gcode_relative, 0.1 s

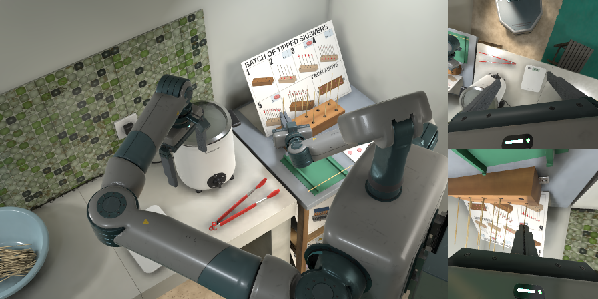R 575 -580 121, 63 -73 -26, 76 65 0, 1. L 577 -38 411, 0 0 -100, 0 100 0, 128. Base. Camera -92 690 1518, 41 -54 -74, -85 -53 -8

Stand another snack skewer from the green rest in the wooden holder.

T1 G91 G1 X-0.3 Y-0.2 Z-0.6 A0.0 B0.0 C0.0 S11.4
